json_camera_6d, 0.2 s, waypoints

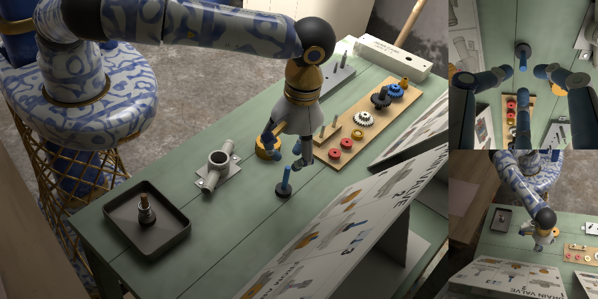R 127 13 844, -1 69 72, -36 -68 64, 31, tips 0 -24 147, 20 12 147, -20 11 146. Camera 717, 3 -70 -71
{"arm": {"position": [0.127, 0.013, 0.844], "rotation": [-0.932, 0.252, -0.260, -0.362, -0.675, 0.643], "gripper": 0.031, "thumb": [0.000, -0.024, 0.147], "index": [0.020, 0.012, 0.147], "middle": [-0.020, 0.011, 0.146]}}

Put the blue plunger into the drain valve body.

{"arm": {"position": [0.124, 0.027, 0.854], "rotation": [-0.932, 0.252, -0.259, -0.361, -0.675, 0.643], "gripper": 0.022, "thumb": [0.000, -0.019, 0.147], "index": [0.017, 0.009, 0.147], "middle": [-0.016, 0.009, 0.146]}}
